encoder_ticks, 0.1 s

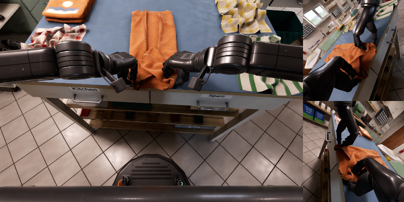R joints 90 52 -93 127 59 -49 37, 424 -79 876, 7 8 -99, 66 74 10, 31, tips 16 26 123, 21 71 124, 4 73 124, -12 70 122, -28 72 110. L joints 87 49 -88 131 49 -60 53, 419 71 883, 8 -7 -99, -78 61 -11, 1, tips 15 -35 124, 21 -50 126, 5 -52 125, -13 -46 122, -28 -49 109. Torso joints 230. Base. Head 0 56. Camera 111 0 1298, 47 0 -88, 0 -100 0
3070,2636,995,3490,2715,1485,2467,31,16,26,123,21,71,124,4,73,124,-12,70,122,-28,72,110,3033,2604,1044,3536,2607,1360,2648,1,15,-35,124,21,-50,126,5,-52,125,-13,-46,122,-28,-49,109,230,0,0,2048,2047,2686

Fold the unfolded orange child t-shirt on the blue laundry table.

3068,2631,995,3485,2711,1487,2469,25,16,29,123,21,69,124,4,71,124,-12,69,122,-28,69,110,3033,2604,1044,3536,2607,1360,2648,0,16,-45,121,20,-43,123,4,-50,124,-13,-46,122,-28,-49,109,229,0,0,2048,2048,2685
